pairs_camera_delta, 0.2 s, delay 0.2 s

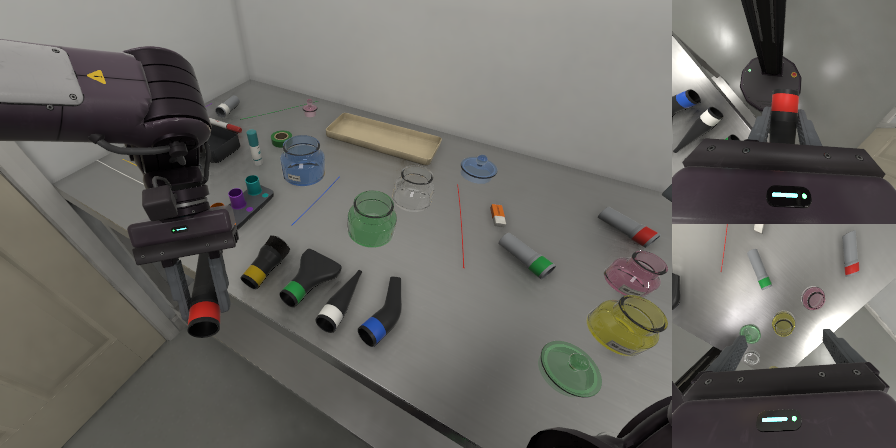R 456 -47 368, 0 68 73, 97 -17 16, 110. L -169 105 402, 14 97 21, -97 18 -17, 35. Base. Camera 1364, 0 -68 -73

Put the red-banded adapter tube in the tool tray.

R: position x=-2 y=+0 z=-1 rotation rx=+0.2 ry=+0.1 rz=-0.1 | L: position x=-2 y=+0 z=+0 grip=-35 | base forward=-2 left=-7 turn_left=+0.8
